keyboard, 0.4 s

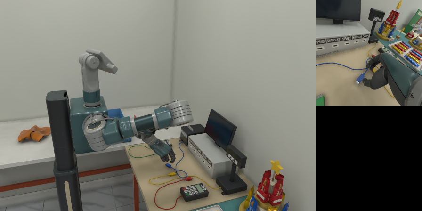R 70 758 1097, 25 93 25, 81 -6 -58, 34, tips 15 22 125, 23 71 125, 6 71 125, -10 40 66, -21 39 59. Base. Camera 825, 1 38 93, 100 -2 0

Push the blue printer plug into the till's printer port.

> d4 r2 w1 k3 q16 j1 x7 thumb 0 7 -1 index 0 -2 -1 middle 0 -2 -1 little 0 0 -1
